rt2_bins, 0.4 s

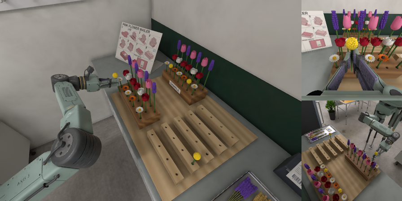R 761 354 186, 94 0 -33, 0 -100 0, 5. Base. Camera 670 -238 645, 31 60 -74, 88 -48 -2

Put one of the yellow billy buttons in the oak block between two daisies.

0 150 142 116 128 128 128 244 128 128 128
